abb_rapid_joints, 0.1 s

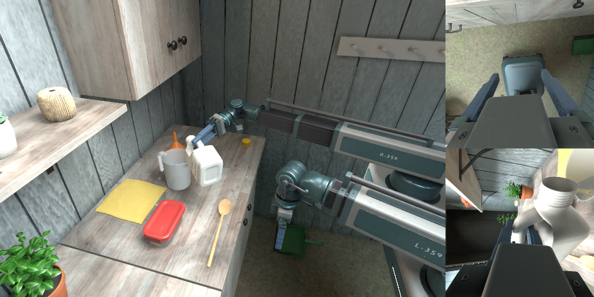R joints 17 112 128 75 -81 1, 766 -152 1126, 43 87 -26, -9 -25 -97, 25. L joints -23 2 3 0 -90 23, 428 14 950, 1 0 -100, 0 -100 0, 80. Torso joints 700. Camera 458 583 1632, 23 -80 -55, -96 -27 0
T_ROB_R: MoveAbsJ [17.0,112.4,127.7,74.8,-81.0,0.5], vmax, fine, tool0;
T_ROB_R: g_MoveTo 24.7;
T_ROB_L: MoveAbsJ [-22.5,2.5,3.2,-0.2,-89.5,22.5], vmax, fine, tool0;
T_ROB_L: g_MoveTo 80.0;
Set_torso [699.6];

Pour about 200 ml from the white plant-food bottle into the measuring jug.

T_ROB_R: MoveAbsJ [14.7,129.6,144.8,74.9,-83.3,-0.2], vmax, fine, tool0;
T_ROB_R: g_MoveTo 0.0;
